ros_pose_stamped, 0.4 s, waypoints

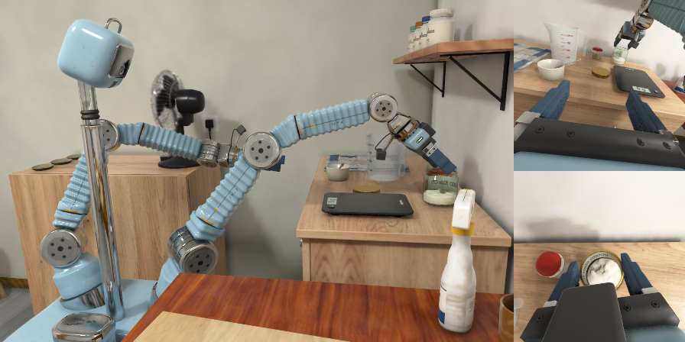R 181 -862 107, 13 -71 -70, -98 -18 0, 70. L 283 -418 90, 3 -99 -14, -100 -3 0, 94. Camera -916 -621 341, 95 22 -22, 21 -98 -4
right_pose: {position: {x: 0.1813, y: -0.8624, z: 0.1073}, orientation: {x: 0.709, y: -0.588, z: 0.299, w: 0.250}}
right_gripper: {position: 0.0702}
left_pose: {position: {x: 0.2827, y: -0.4181, z: 0.0897}, orientation: {x: 0.541, y: -0.526, z: 0.470, w: 0.458}}
left_gripper: {position: 0.0938}

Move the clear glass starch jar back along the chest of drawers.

right_pose: {position: {x: 0.1802, y: -0.8623, z: 0.1012}, orientation: {x: 0.709, y: -0.586, z: 0.301, w: 0.253}}
right_gripper: {position: 0.0913}
left_pose: {position: {x: 0.2824, y: -0.4180, z: 0.0896}, orientation: {x: 0.541, y: -0.526, z: 0.470, w: 0.458}}
